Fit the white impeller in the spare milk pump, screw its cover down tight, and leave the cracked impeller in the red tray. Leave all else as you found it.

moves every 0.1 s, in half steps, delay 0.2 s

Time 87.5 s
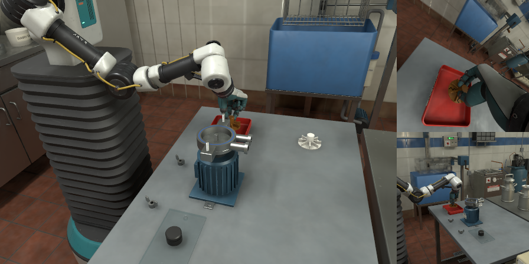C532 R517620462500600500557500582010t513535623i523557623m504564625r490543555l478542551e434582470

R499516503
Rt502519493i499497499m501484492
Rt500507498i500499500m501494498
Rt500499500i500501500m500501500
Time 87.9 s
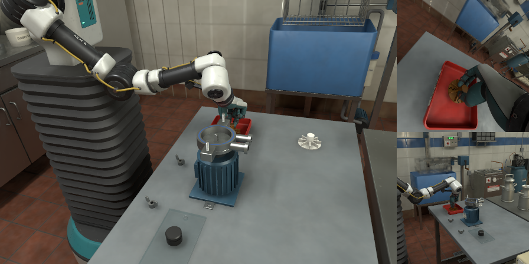C532 R518626462500600500557500582010t513535623i523557623m504564625r490543555l478542551e434583470

Rt500497500i500503500m499503500
Rt500495500i500505500m499505500
Rt501487501i500514502m500510500r500498504l500498504
Rt502488501m501508500r500499503l500499503
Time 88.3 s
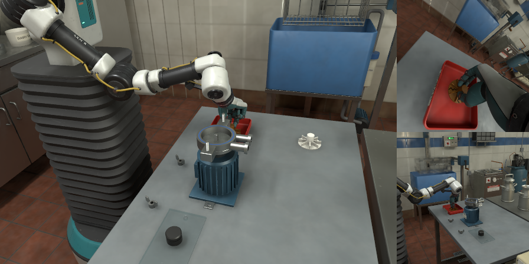C532 R518626462500600500557500582015t513533623i523559623m504566625r490543555l478542551e433583470

Rt502492501m502503500r500498507l501498506
R498494501r500499504
R498484501l500500503
R499472503r500500502l500500502
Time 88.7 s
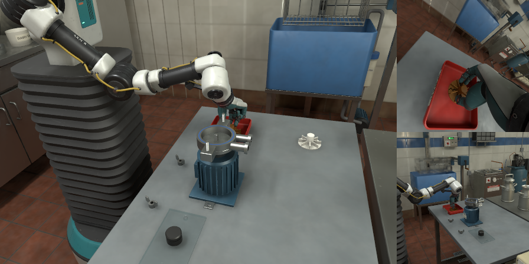C532 R518626462500600500557500582037t514521624i523572625m505575625r490541559l478540554e433583470

R499456503i500501500r500500502l500500502
R498446501t500501500i500500501m500499500r500500504l501499503
R492440488501506488500t500505500i500499500m500498500r500500502l501499501
R485438472503512474500t500501500i500499500m500499500r500500502l501500501
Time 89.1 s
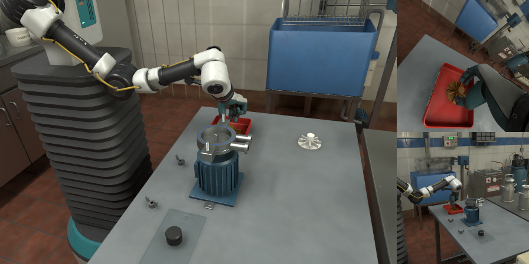C532 R518621462500600500557500582037t515521624i523573625m506574625r490541563l478540558e434583470

R478442457506516462500
R474444450507518455500t500498500
R473446447510520451500
R474446446514522451500
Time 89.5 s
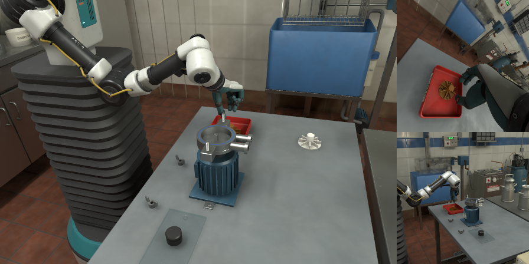C532 R516608456518598501562488577034t515523624i523572625m506572625r490540566l479539560e427588467

R474442441520522457500
R473436433526524466500
R474432431529528482500
R476432430530528499500
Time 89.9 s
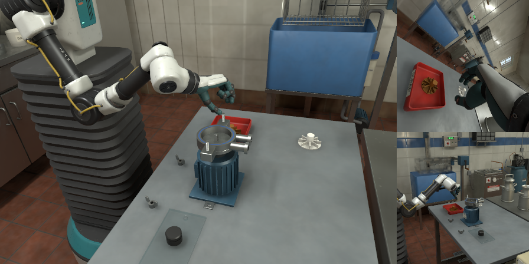C532 R511596444550586505564459564035t515522624i523572625m506572625r490540566l479539560e408597453

R477432429530528512500
R480436430525526521500
R483450441517520518500
R487468459510512511500
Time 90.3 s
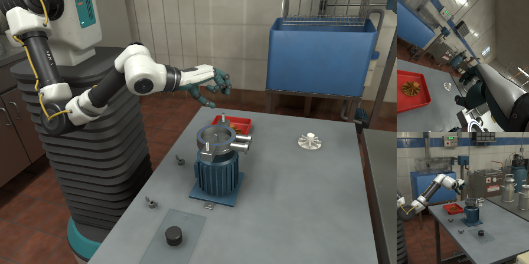C532 R506582428555583512574445539035t515522624i523572625m506572625r490540566l479539560e397593434

R491482480504506505500
R495490494501502502500
R497496499
hold
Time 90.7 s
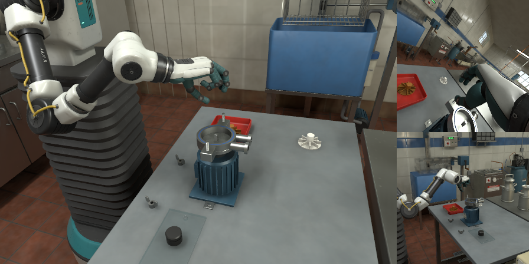C532 R503575418548586515582449526035t515522624i523572625m506572625r490540566l479539560e395586424

hold
hold
B501500505
B503499517
B505498531
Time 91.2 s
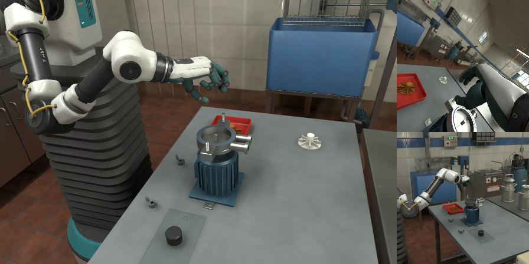C532 R503575418548586515582450526035t515522624i523572625m506572625r490540566l479539560e395586423

B507497543
B509497554
B511497563
B512497569
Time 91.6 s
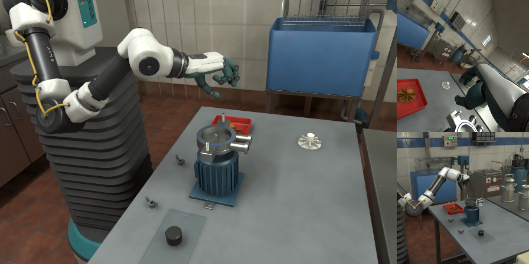C532 R512574427547586519580450533035t515522624i523572625m506572625r490540566l479539560e405586423

B513496572
B513496573
R498496502 B513496572
B512497568
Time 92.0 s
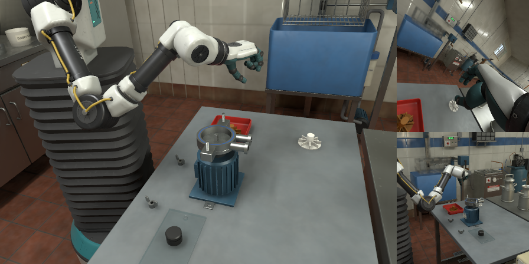C532 R533575452542586528572450548035t515522624i523572625m506572625r490540566l479539560e428586426

B510497561
B508498550
B506498538
B504498525
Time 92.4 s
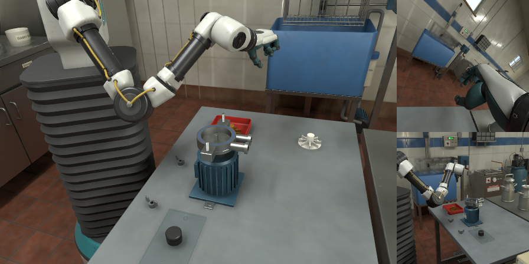C532 R549575481535587536560450562035t515522624i523572625m506572625r490540566l479539560e451586434

B502499512
hold
hold
hold
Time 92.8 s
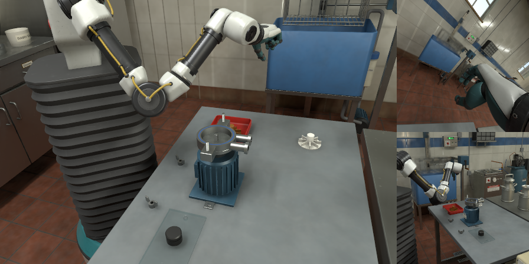C532 R553575493532586539555450567035t515522624i523572625m506572625r490540566l479539560e459586438

hold
R511514479497506494500
R522530457494512487500
R529546437491520477500
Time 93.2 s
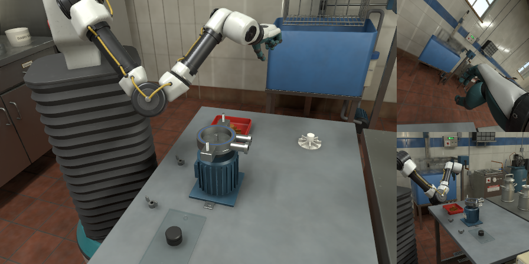C532 R552575493532586539555450567035t515522624i523572625m506572625r490540566l479539560e459586438

R534554426490528470500
R539560423491534477500
R541560423493538489500
R545560423495540509500
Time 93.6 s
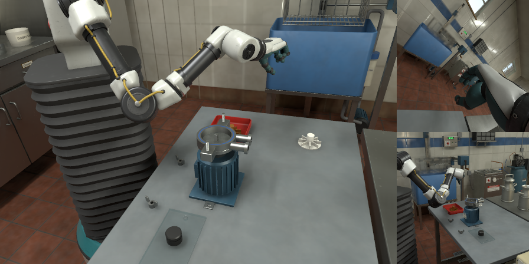C532 R560584479550582528556445562035t515522624i523572625m506572625r490540566l479539560e451587432

R547556426496540528500
R548550430498536542500
R545548434497532552500
R540542443497526552500
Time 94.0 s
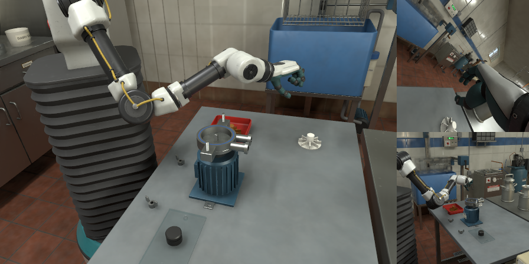C532 R570598462551586510574451546035t515522624i523572625m506572625r490540566l479539560e451589435

R537540449497522550500
R530534458498516542500
R522530469498512530500
R511522479498508518500
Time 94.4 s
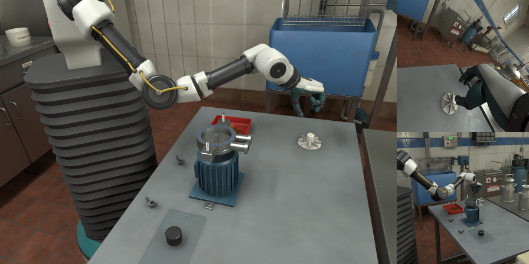C532 R578610447516599501594484529035t515522624i523572625m506572625r490540566l479539560e469581444

R503510490499504508500
R500500498
hold
R498496502
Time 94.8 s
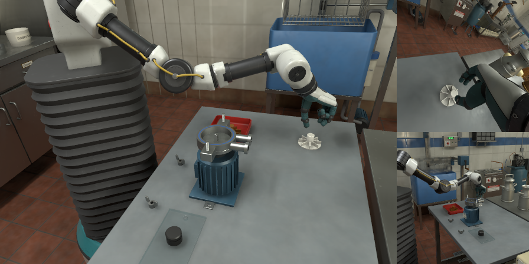C532 R581616442500600500597500523035t515522624i523572625m506572625r490540566l479539560e479573449

hold
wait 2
R490518501
R484540500
R486548502500500502500
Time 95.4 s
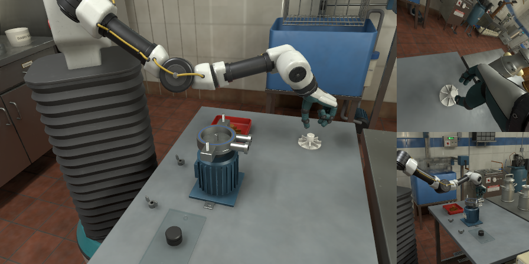C532 R581616442500600500597500523035t515522624i523572625m506572625r490540566l479539560e479573449

R494540501t500505500i500495500m500495500
R498522502
R498508502m500495500
Rt500504500i500495500m500495500
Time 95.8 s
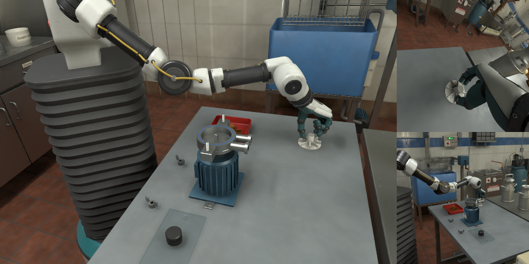C532 R579627442499600500597501523031t515524624i524570625m506570625r490540566l479539560e478575450

Rt500504500i500495500m500495500
Rt500504500i500495500m500495500
Rt500504500i500495500m500495500
Rt500504500i500495500m500495500
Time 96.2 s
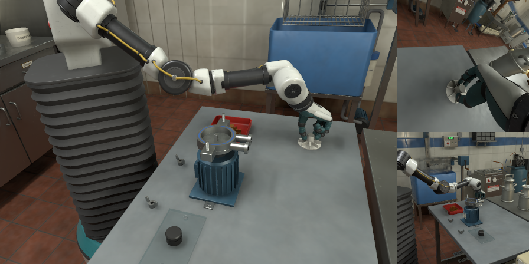C532 R579627442500600500597500523021t515528624i524565625m506565625r490540566l479539560e478575451

Rt500499500i500495500m501500500
Rt501507498i500497499m500497498r500500499l500500499
Rt501516495i499495498m500494497r500500497l500500497
R498494502t502520494i499494497m499492497
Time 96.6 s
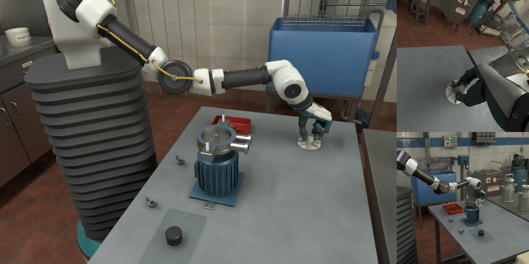C532 R579627442500600500597500523017t515529625i524560626m506561626r490540566l479539560e478575451

R498482502t501515496i499495498m500494498r500500497
R498464502i498493498m500493497r500500497l501500498
R498440502t501514496m500492497l501501498
R496420501i498492497r500500497l501501498
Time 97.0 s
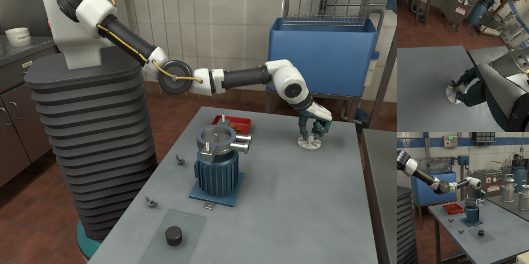C532 R579626442500600500597500523014t515532624i524561625m506561625r490540563l479539557e478575450

R496402499t501515495r500500497l500500498
R498394502l500500498
R500390502t502516495r500501497l500500498
R498392502m499491497l500501498
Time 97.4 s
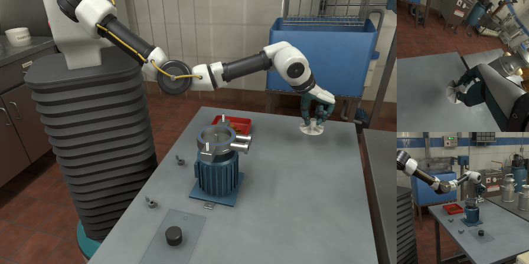C532 R579611442500600500597500523014t515531624i523560625m506561625r490540560l479540555e478573448

R498390502t501517494i499491497m499491496
R498398502500500500500r499501499l500501499
R498418502t501518494r499501499l500501499
R496442501
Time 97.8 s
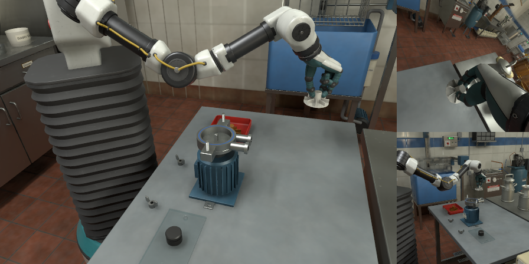C532 R579588442500600500597500523014t516532624i523561625m506561625r491541557l479541552e482567446

R496468501r500501499
R498484502t501518494i498490497m500491496r500501499
R498492502t501519494
hold
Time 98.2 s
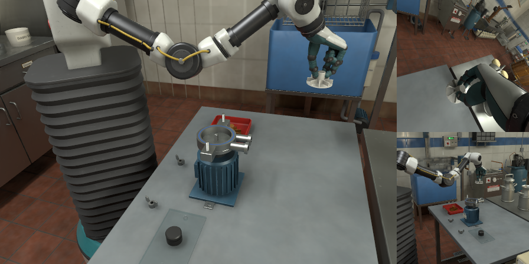C532 R579575442500600500597500523013t516532624i524560625m505560625r490542556l478542551e486562446

hold
B499500497
B498501488
B496502474
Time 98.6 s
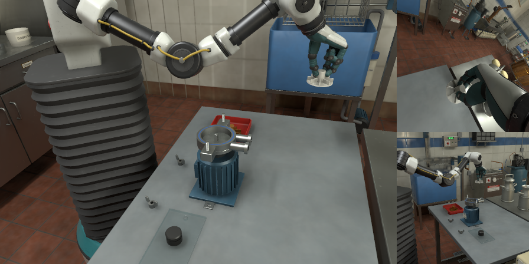C532 R579575442500600500597500523013t516532624i524560625m505560625r490543556l478542551e486561447

B493503460
B490504449
B489504440
B488505433
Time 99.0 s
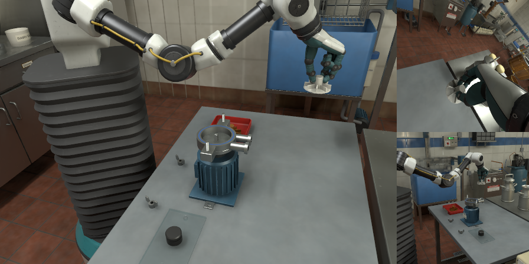C532 R572575429500600500599500516013t516532624i524560625m505560625r490543556l478542551e479561441

B487505428
B487506427
B487506427
B488505432
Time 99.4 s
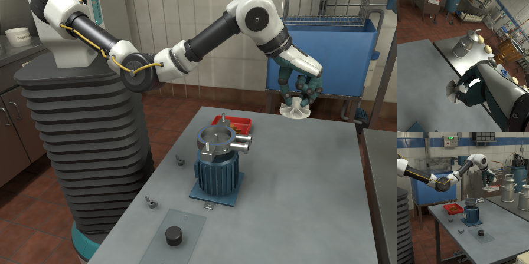C532 R546575398500600500600500496013t516532624i524560625m505560625r490543556l478542551e457561427

B489504438
B490504445
Rt500519494 B492503457
B495502470
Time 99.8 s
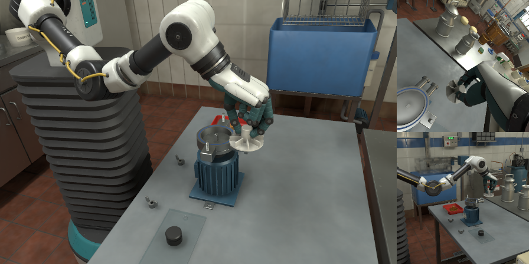C532 R513574371500600500597500475013t516532624i524560625m505560625r490543556l478542551e433561418

B497502483
hold
hold
hold
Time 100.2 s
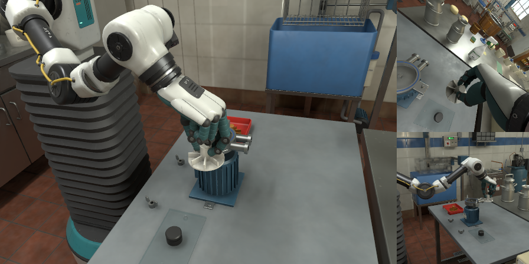C532 R495574360500600500594500466013t515532624i524560625m505561625r490543556l478542551e420561416

hold
hold
hold
hold
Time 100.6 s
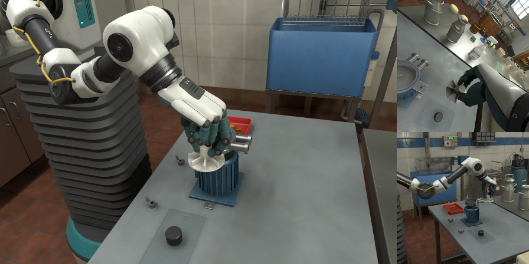C532 R496575361500600500594500466013t515532624i524560625m505561625r490543556l478542551e420561416

hold
R504488531500504500500
R510482562500510500500
R514484591500516500500
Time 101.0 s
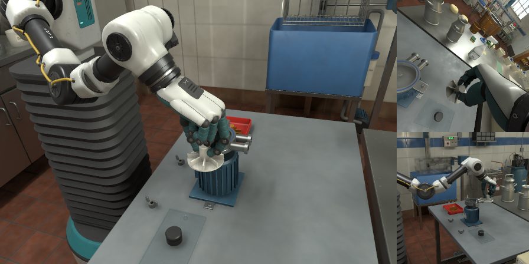C532 R496574361500600500594500465013t515532624i524560625m505561625r490543556l478542551e420561416

R518492607500522500500
R519502615500524500500
R519510613500522500500
R515520592500518500500
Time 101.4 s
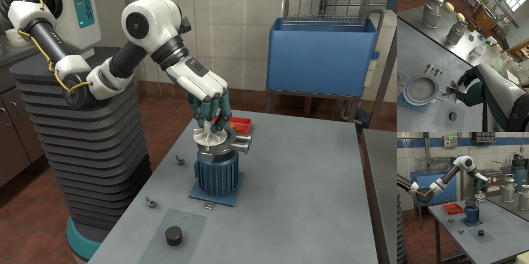C532 R499573381500600500588500453013t515532624i524560625m505561625r490543556l478542551e423570425

R510530564500512500500
R505536533
R501534511
R499522503501500502500
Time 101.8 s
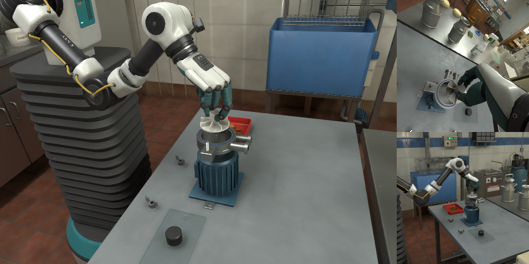C532 R503578398501600500582499443013t515532624i524560625m505561625r490543556l478542551e428578443

hold
R500498504
hold
hold
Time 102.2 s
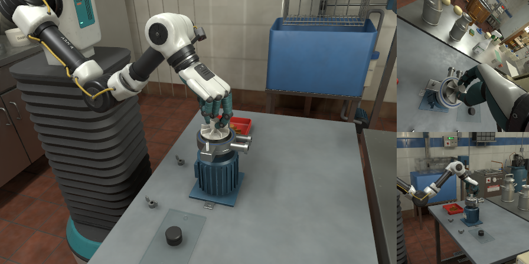C532 R503583398500600500582500443013t515532624i524560625m505561625r490543556l478542551e427581445

hold
hold
R500506504499494498500
R501516506499490498500
R501514506
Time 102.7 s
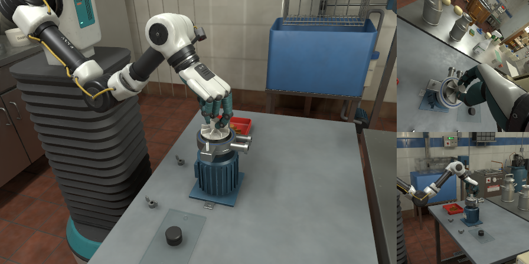C532 R503583398500600500582500443013t515532624i524560625m505561625r490543556l478542551e427581445

R500506504500498500500
hold
hold
R502502504501484502500
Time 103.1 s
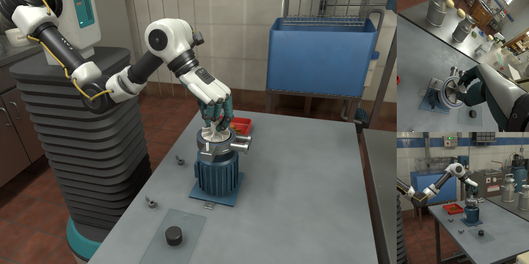C532 R503585399501600500584499447013t515532624i524560625m505560625r490543556l478542551e425582445

R500500504501468502500
R499502503500462500500
R497500504500462500500
R497500504500462500500
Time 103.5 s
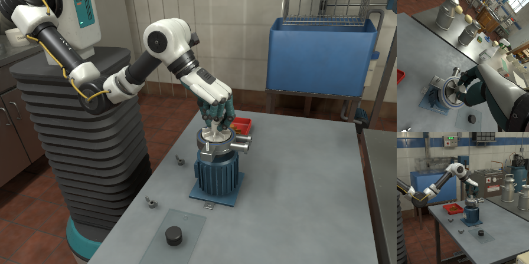C532 R503585399500600500592500460013t515532624i524560625m505561625r490543556l478542551e425582442

R499500503500462500500
R499500503500464500500
R497500504500466500500
R497500504500470500500
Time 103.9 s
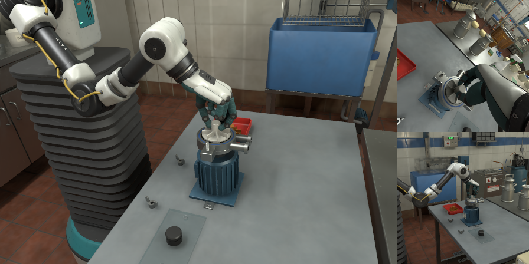C532 R503586399500600500599500487013t515532624i524560625m505561625r490543556l478542551e422580436

R499500503500472500500
R499500503500474500500
R499498503500476500500
R498498501500480500500
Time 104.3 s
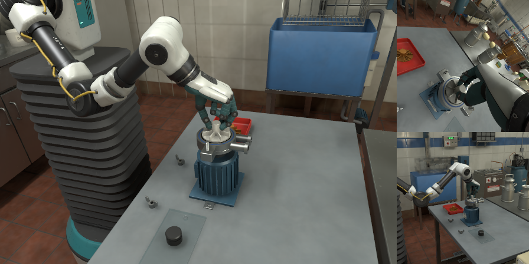C532 R503586399501600499600499509013t515532624i524560625m505561625r490543556l478542551e421578432

R497496504500484500500
R497498504
hold
hold
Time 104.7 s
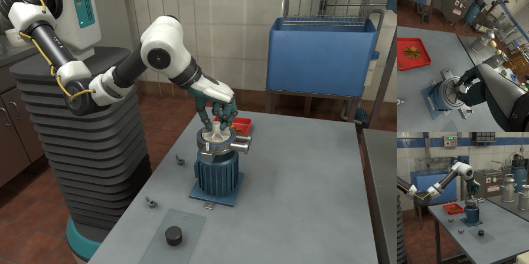C532 R503586399500600499598500522013t515532624i524560625m505561625r490543556l478542551e421576429

R499510503
R499520503
R499526503
R497530504
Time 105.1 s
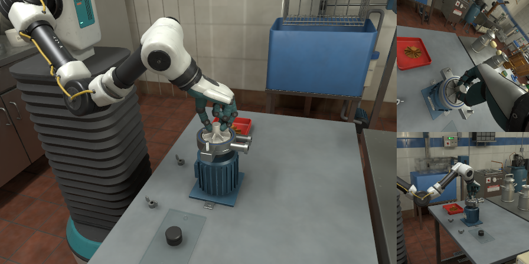C532 R503587399501600499597499522013t515532624i524560625m505560625r490543556l478542551e421576429

R499534503
R499534503
Rt502520493
R498526501
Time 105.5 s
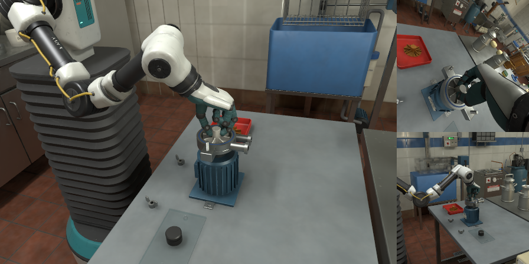C532 R503590399502600499597499522013t515531624i524559625m505560624r490543556l478542551e420577430

hold
hold
R499508503
R499494503t502515496i499494498m500493498
R499492503t501505499i499498499m500497499
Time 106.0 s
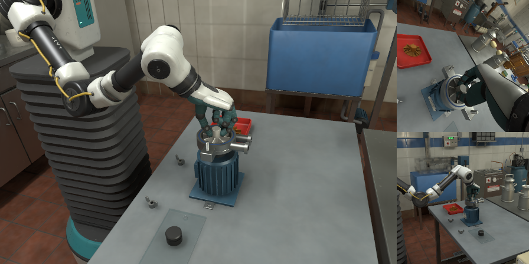C532 R503591399502600499597499522013t514532624i524559625m505560624r490543556l478542551e420577430

R499490503t500499500i500501500m500501500
R497492504500500500500t499497500i500503500m500503500
Rt499495500i500504500m500505500
Rt500490500i500512500m500511500r500500503l501498502
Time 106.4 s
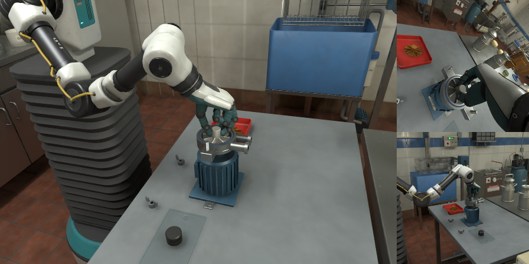C532 R503590399500600500597500522016t515530624i524561625m505562625r490543556l478542551e420577430

Rt500493500m501510500r500499504l501497503
R499496503t501496500i500507500m501506500r500498507l501498506
R499494503r500499504l500499505
R499468503r500500504
